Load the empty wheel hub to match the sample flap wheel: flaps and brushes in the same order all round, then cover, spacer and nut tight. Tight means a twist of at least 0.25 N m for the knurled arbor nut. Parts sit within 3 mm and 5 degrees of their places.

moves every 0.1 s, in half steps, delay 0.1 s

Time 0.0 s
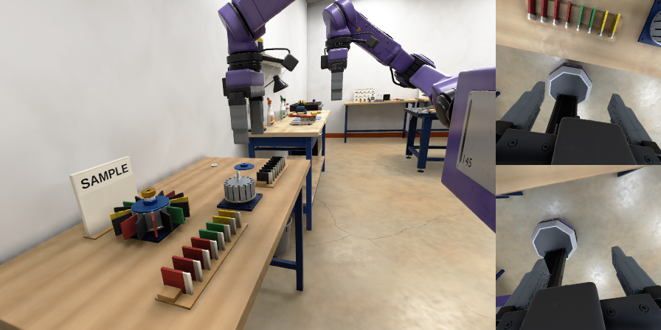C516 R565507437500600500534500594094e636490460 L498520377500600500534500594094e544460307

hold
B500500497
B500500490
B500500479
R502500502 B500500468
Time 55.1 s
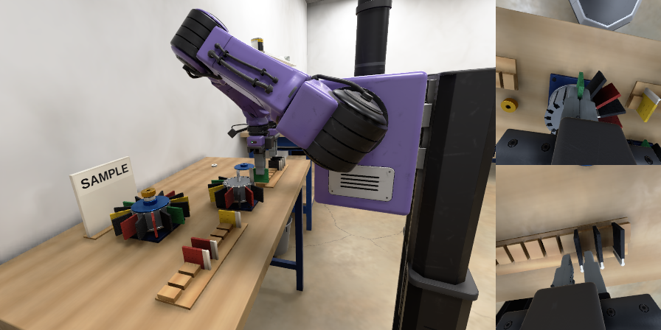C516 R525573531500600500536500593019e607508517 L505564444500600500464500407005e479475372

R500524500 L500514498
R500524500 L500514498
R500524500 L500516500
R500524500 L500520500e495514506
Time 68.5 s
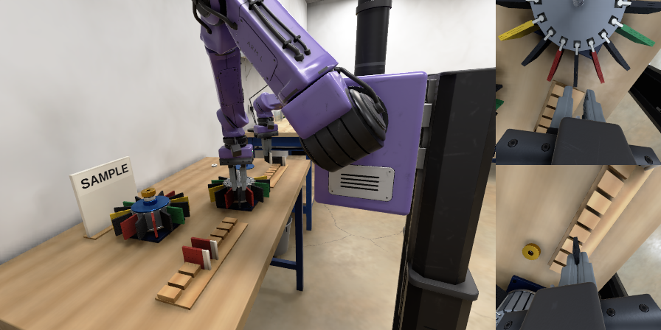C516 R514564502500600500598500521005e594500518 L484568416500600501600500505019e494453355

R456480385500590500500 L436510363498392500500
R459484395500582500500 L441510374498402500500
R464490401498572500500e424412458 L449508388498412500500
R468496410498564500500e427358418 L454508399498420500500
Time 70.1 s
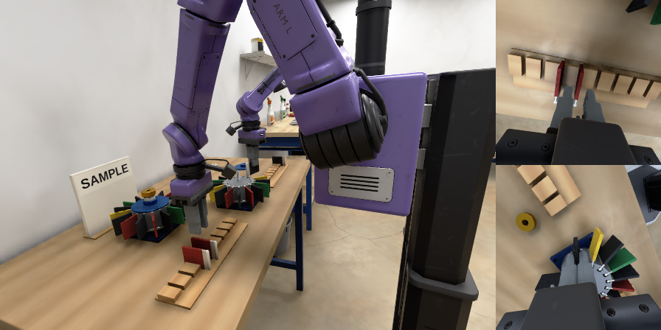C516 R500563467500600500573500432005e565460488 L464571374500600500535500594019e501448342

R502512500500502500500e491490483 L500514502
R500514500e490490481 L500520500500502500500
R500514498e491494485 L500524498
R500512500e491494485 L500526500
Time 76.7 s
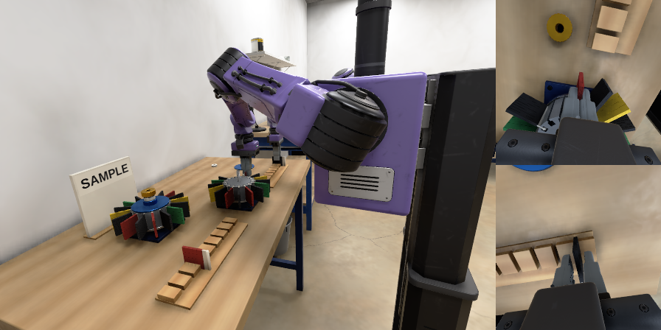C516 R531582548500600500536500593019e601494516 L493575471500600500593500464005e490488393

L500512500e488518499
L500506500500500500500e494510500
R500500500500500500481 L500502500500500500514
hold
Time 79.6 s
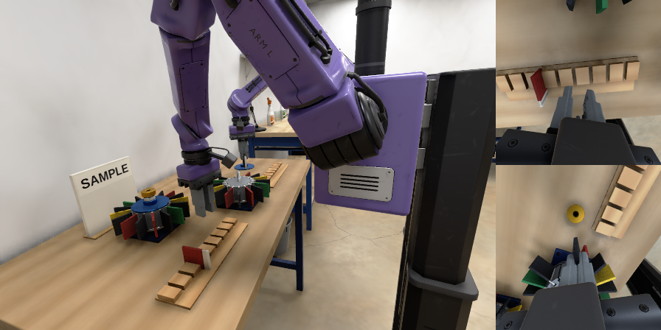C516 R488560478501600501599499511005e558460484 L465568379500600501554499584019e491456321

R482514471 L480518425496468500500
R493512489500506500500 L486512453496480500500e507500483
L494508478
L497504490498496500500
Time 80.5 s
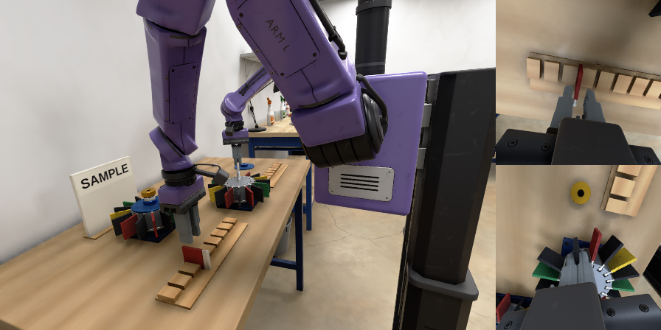C516 R485563472500600500600500503005e554461481 L461571366500600500536500593019e492456317

R500508500e499506506 L500508500
R500512500 L500514500
R500512502 L500518500
R500512502 L500522500
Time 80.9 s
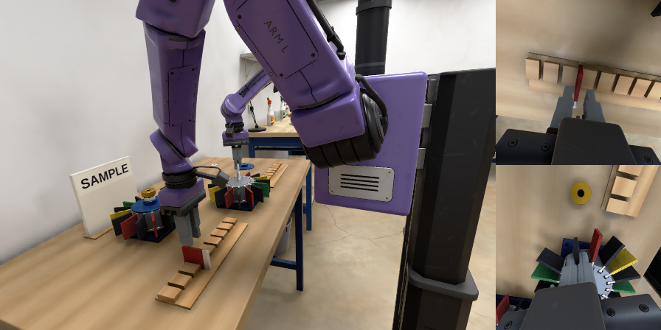C516 R485564472500600500600500503005e554462482 L461573366500600500536500593019e491456318

R500514500 L500524500
R500516500 L500526500
R500518500 L500526500
R500522500 L500524500
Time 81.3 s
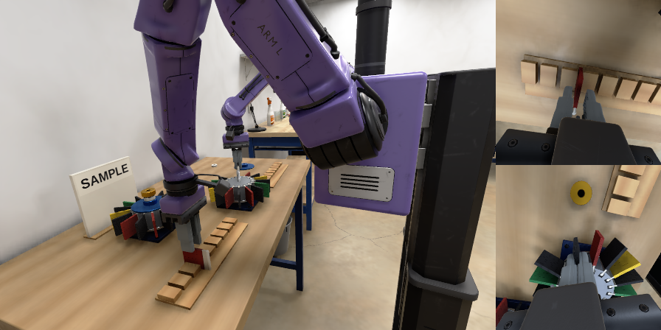C516 R485567472500600500600500503005e552463482 L461578366500600500536500593019e488457321

R500528500 L500522500
R500532500 L500518500
R500534500 L500514500
R500530500 L500510500
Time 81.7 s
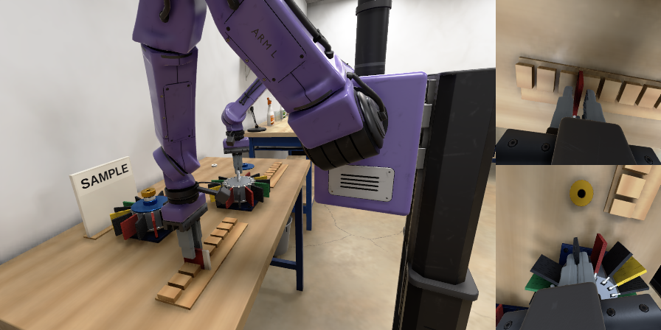C516 R485572472500600500600500503005e550464482 L461581366500600500536500593019e486458323

R500526500 L500506500
R500520500 L500504500
R500512500e497508508
R500506500e501506508 L500502500e498502496
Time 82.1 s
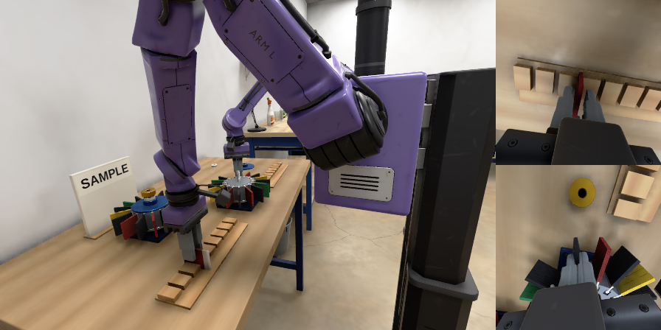C516 R485576472500600500600500503005e548467482 L461583366500600500536500593019e485459324

R502502500500500500514e502504506 L500500500500500500481e500502494
Re502500502 Le500502496
L500500500
hold
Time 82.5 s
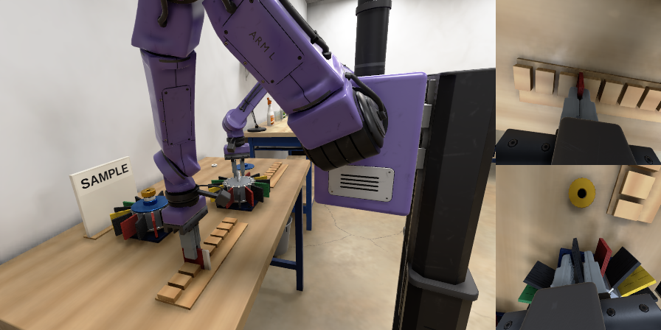C516 R485577472500600500600500503019e548467483 L461583366500600500536500593005e485459324

R500498500 L500498500
R500488500 L500480500
R500476500 L500460504
R500466500 L499448518500504500500
R500462504 L499448542500508500500e515490493
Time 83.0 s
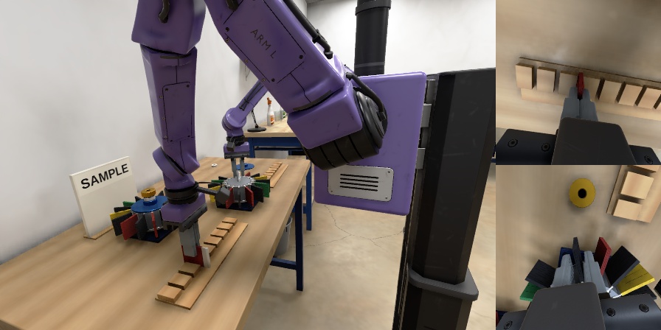C516 R485575473500600500600500503019e549466483 L461580366500600500536500593005e487458322

R502464520498494500500 L496452579500516500500e496498522
R502470546498488500539 L495456613500522500500e482502548
R503480580500478500500 L497462637500528500500
R503492608500472500500 L500464648502532500500
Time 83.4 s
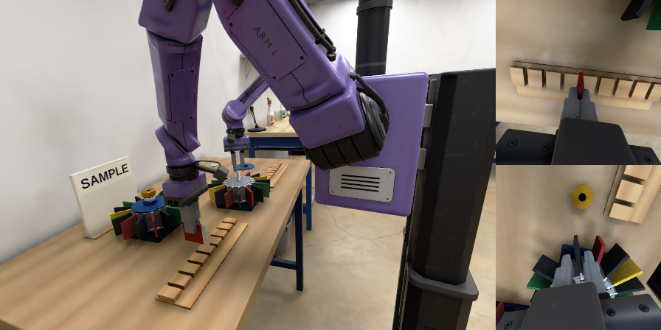C516 R485568477500600500600500507045e554465486 L460570380500600499545501589005e487457329

R504506624500468500500 L506466650502532500500
R505516630500466500500e526550566 L510466650502532500500e477518590
R505526632502464500500e521558564 L514470649502532500500
R505530628502466500500 L516472643502530500500
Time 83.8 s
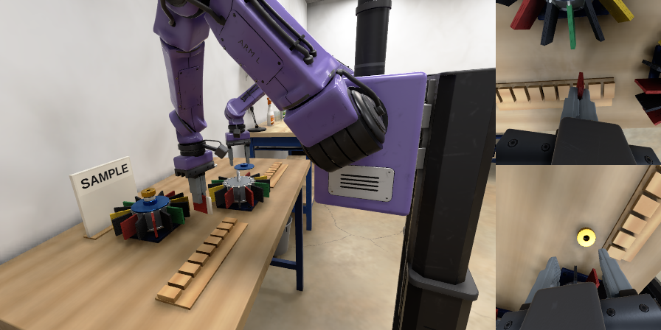C516 R486569498500600499596500527058e559473498 L462564407500600499562501579005e483459345

R505528604502472500500 L516480615502524500500
R504520574500480500500 L515488581502518500500
R502512550500486500500 L511494555502514500500
R501510542502488500500 L510494545502512500500
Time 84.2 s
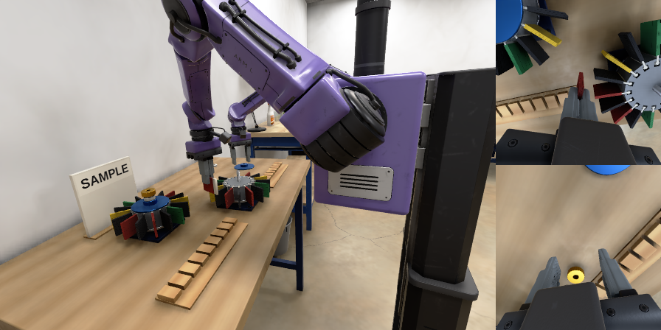C516 R487574516500600499590500543058e560480503 L464560426500600499572500569005e482463357

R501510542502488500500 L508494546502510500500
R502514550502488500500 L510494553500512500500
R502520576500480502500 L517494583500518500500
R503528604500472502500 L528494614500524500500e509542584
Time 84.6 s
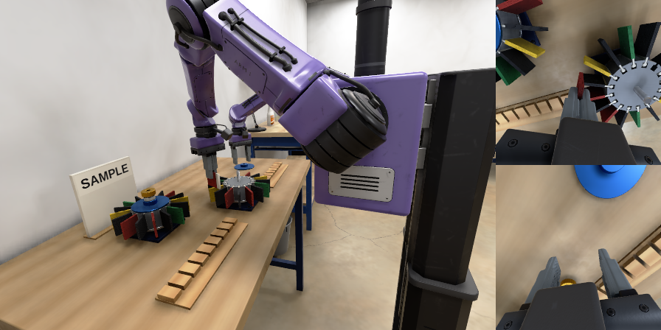C516 R487576524500600500587500549058e560485506 L466559435500600500577500563005e483465365

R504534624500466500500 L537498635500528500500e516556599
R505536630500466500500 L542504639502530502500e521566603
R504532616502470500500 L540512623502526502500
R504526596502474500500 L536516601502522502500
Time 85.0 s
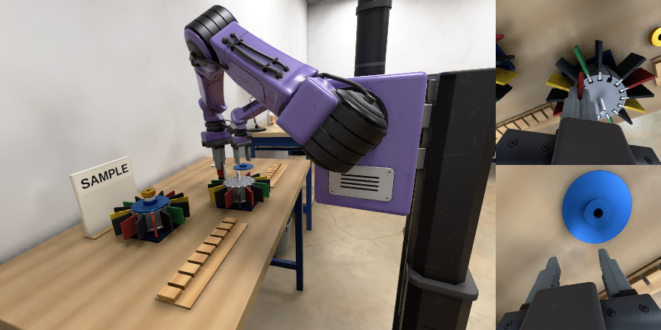C516 R488581543500600499577500564058e557495508 L471559455500600499586500551005e485473378

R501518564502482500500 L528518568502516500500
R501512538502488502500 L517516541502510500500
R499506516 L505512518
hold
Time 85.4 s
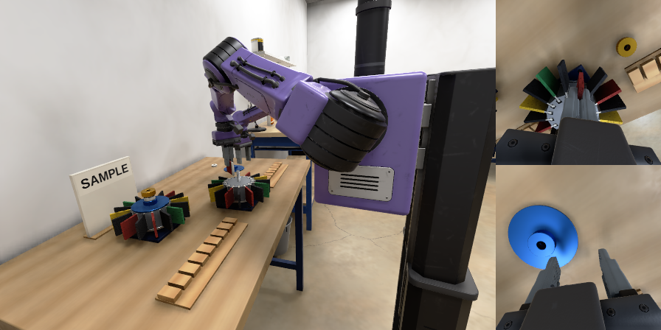C516 R488585557500600499568500574058e552507508 L477562470500600499591500541005e490484391

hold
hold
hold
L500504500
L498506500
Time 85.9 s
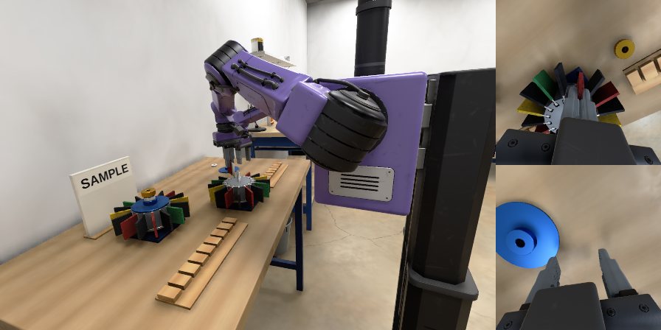C516 R488585557500600500567500574058e552507508 L477563470500600500591500541005e490484391

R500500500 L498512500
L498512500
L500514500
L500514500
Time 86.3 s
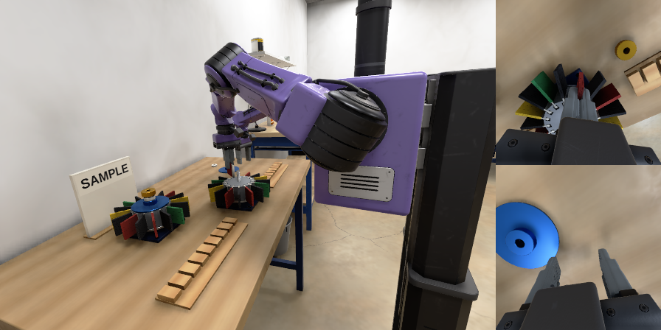C516 R488585557500600500567500574058e552507508 L477565470500600500591500541005e490485391

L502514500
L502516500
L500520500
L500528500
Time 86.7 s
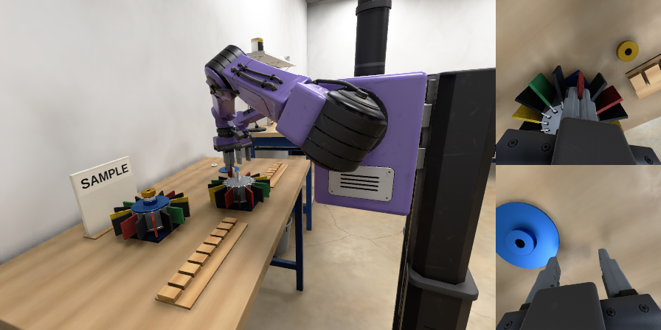C516 R488585557500600500568500574058e552507508 L477568471500600500591500541005e490486392

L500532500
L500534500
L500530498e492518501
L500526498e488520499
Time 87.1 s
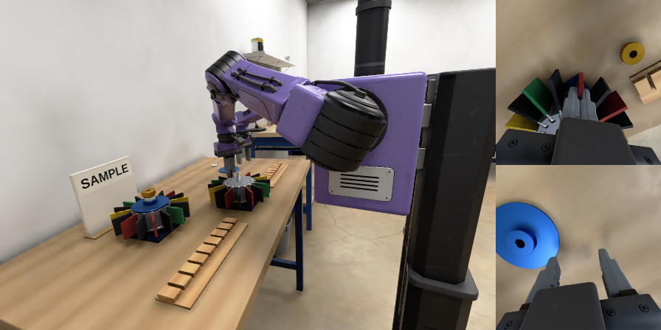C516 R488585557500600500567500574058e552507508 L477574471500600500591500541005e489489393

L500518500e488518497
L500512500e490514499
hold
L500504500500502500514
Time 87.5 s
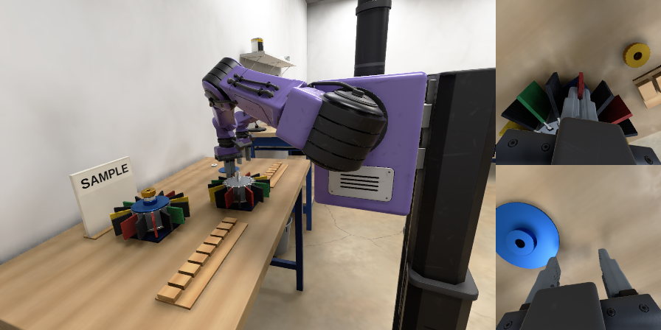C516 R488585557500600500568500574058e552507508 L477576471500600500591500541005e488492393

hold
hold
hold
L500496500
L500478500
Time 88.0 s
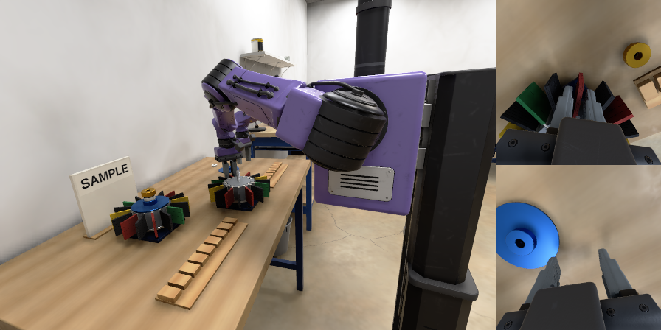C516 R488585557500600500568500574058e552507508 L477577471500600500591500540019e487492393

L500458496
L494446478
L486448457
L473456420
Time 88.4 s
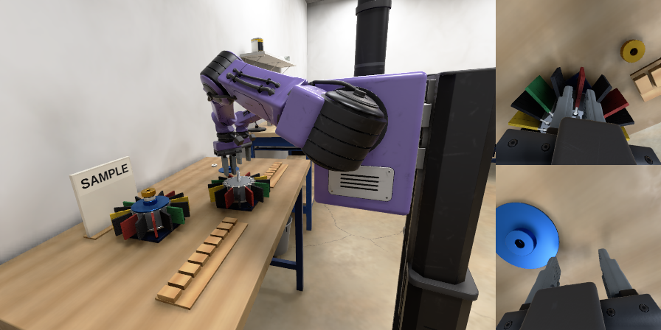C516 R488585558500600500567500574058e552507508 L476569468500600500591500540019e486486389

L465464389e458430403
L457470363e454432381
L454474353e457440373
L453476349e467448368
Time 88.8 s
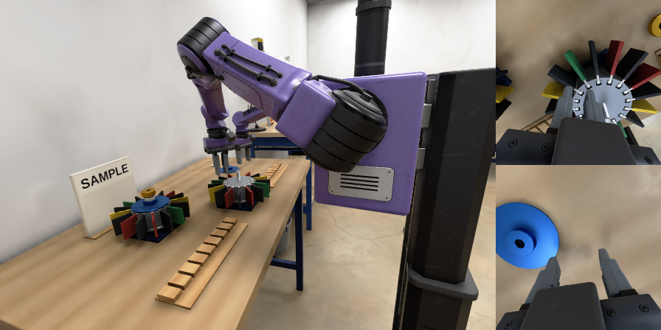C516 R488585557500600500568500574058e552507508 L470564450500600501592500540019e481476376

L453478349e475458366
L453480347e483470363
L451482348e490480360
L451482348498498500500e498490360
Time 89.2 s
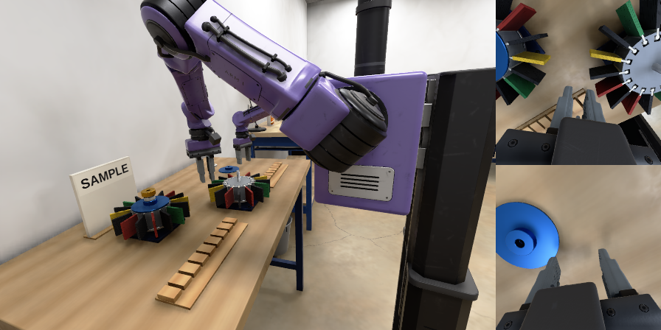C516 R488585557500600500568500574058e552507508 L462560423500600501592500540019e476468352

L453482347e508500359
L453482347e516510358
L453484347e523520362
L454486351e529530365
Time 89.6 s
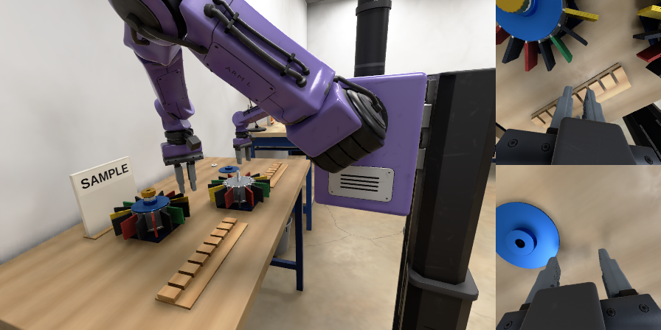C516 R488585557500600500568500574058e552507508 L452556393500600501591500541019e478469319

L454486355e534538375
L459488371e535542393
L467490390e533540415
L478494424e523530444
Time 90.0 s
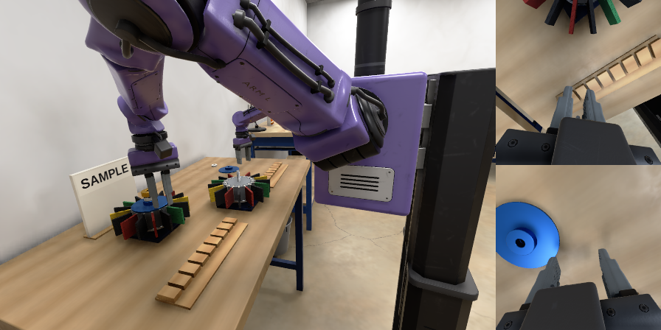C516 R488585557500600500567500574058e552507508 L445553370500600501591500541019e484476299

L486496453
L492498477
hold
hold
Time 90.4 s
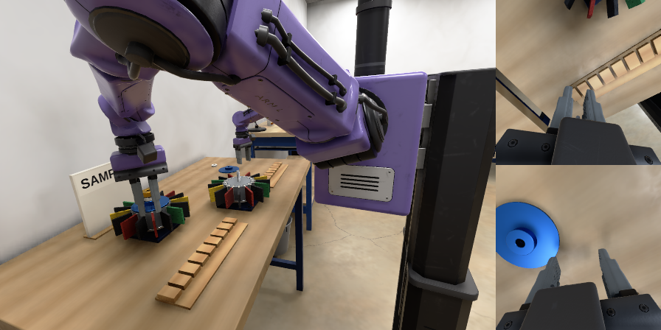C516 R488585557500600500568500574058e552507508 L443553364500600500591500541019e486479294

hold
R511494483500492500500 L500500500
R525488462500482500500
R549484432500468500500e585428533
R567482408500458500500e605426531
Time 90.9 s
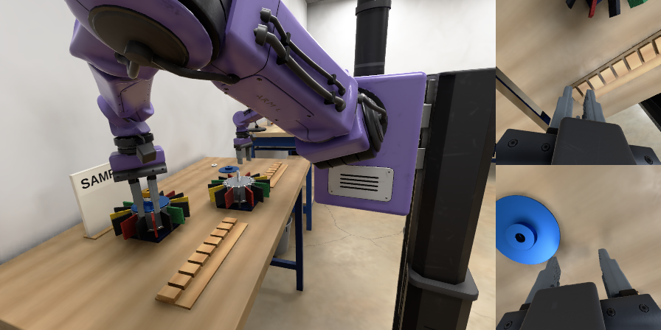C516 R491584554500600500563500578058e559499511 L442553364500600500591500541019e485478295

R573482394498452500500e610438525
R571484394498452498500e600454516
R555490417498462498500
R538494445500474498500
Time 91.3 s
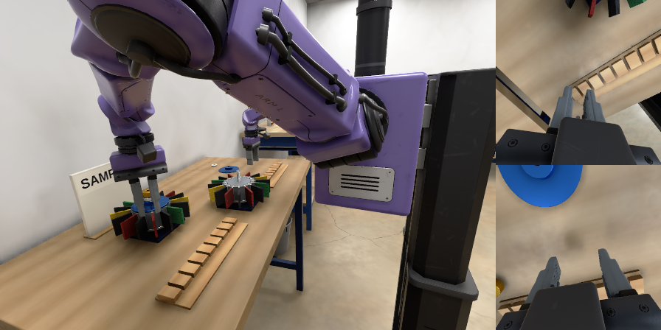C516 R503581536499600500539500592058e578490514 L443553364500600500591500541019e486478295

R518496472
R507498489498494498500
hold
hold
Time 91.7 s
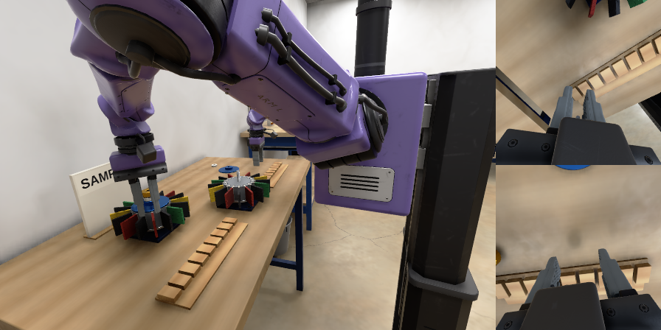C516 R506581531500600500531500595058e580489514 L443553364500600500591500541019e486478294

R500500500500500500500
hold
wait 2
B505500492
B513500478
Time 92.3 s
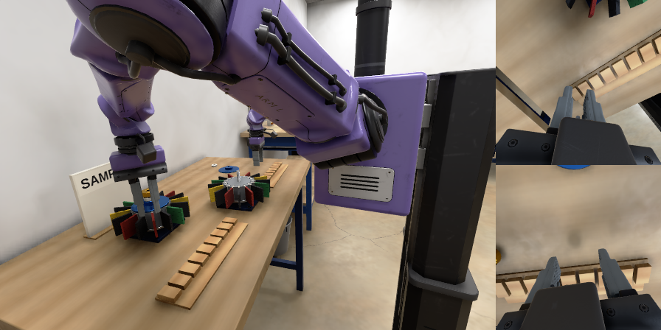C516 R506581531500600500531500595058e581489515 L443553364500600500591500541019e485478295

R500502504 B523499460
L495502508 B532498446
R501506508 B539498435
L499500508 B542497431
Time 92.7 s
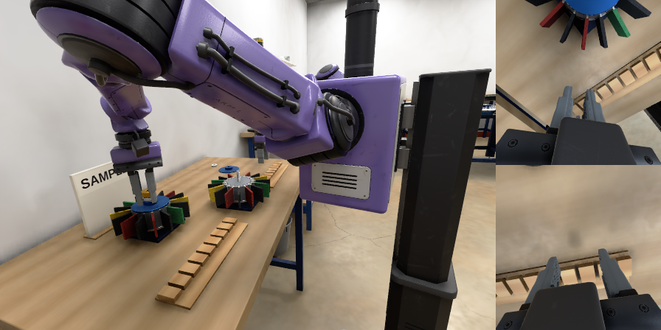C516 R515580541500600500540500592058e587489518 L434553381500600500595500532019e470478308

L500500502500502500500 B543497429
R504498498 B541497432
B536498442
L502498498500500500500 B528499454
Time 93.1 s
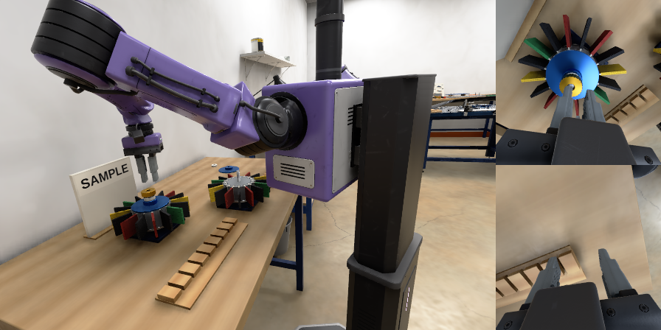C516 R535581563500600500559500581058e602489524 L421553425500600500600500509019e438478348

R500498498 B518499470
B508500486
R498494494 L501498490 B502500504
B501500522
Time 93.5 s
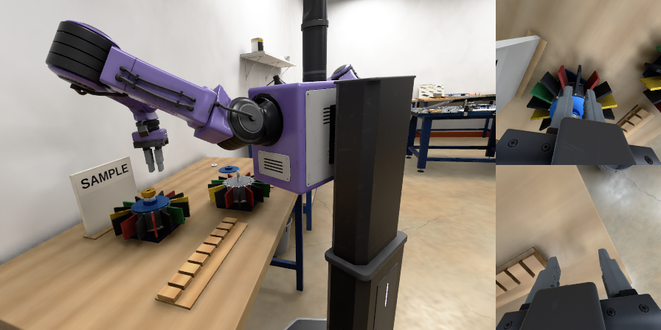C516 R543581569500600500565500576058e604489525 L419553440500600500600500502019e433478358

R496498496 B502500539
R494502500 B503500554
R494502500 L496502500500498500500 B504500565
L500500496 B505500572
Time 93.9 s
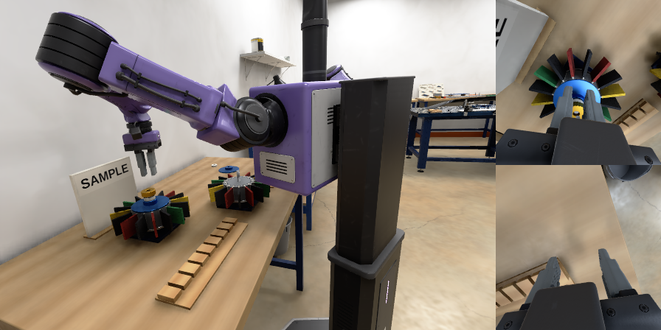C516 R522581567500600500555500583058e586489532 L416553424500600500599500514019e440478342

B506500575
R500498498 B505500575
L500500500 B505500570
B504500561
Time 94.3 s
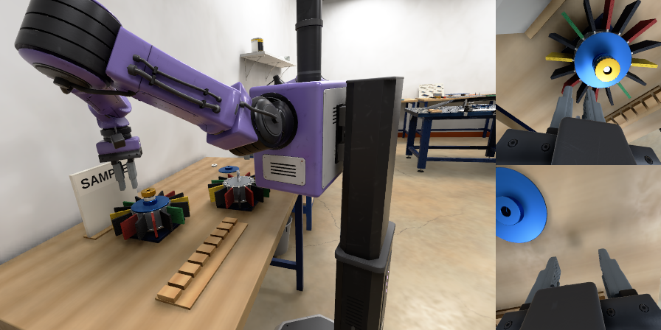C516 R488581559500600500537500593058e557489538 L414553396500600500594500535019e454479322

B504500549
R502500502 B502500535
R504500502 L500498504 B501500518
hold
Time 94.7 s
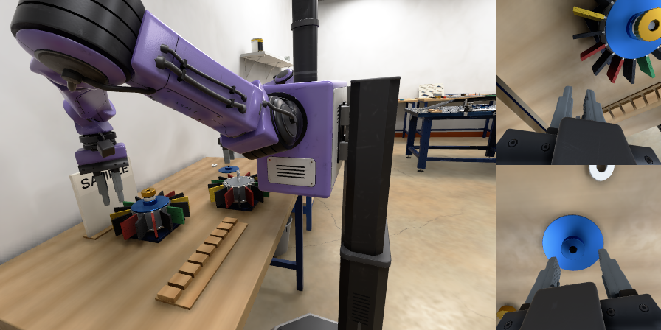C516 R468581550500600500525500597058e543489539 L415553380500600500589500546019e462479313

R504500504
hold
hold
hold
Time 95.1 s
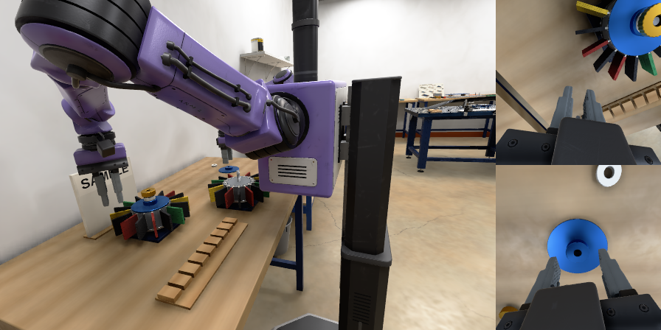C516 R468581550500600500524500597058e543489539 L415553380500600500588500547019e463478313

hold
hold
hold
R500504500
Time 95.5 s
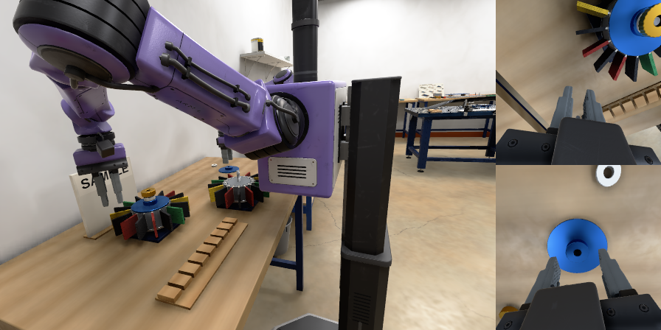C516 R468581550500600500524500597058e543489539 L415553379500600500588500547019e463478313

R500508498
R502510498
R502512498
R502512498
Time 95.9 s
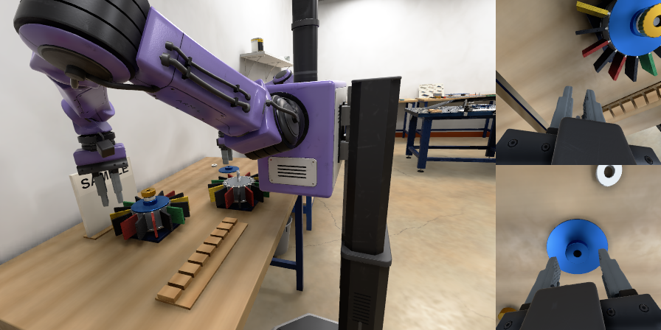C516 R468582550500600500524500597058e542490539 L415553379500600500588500547019e463478313

R502512498
R502512498
R502512498
R500514500
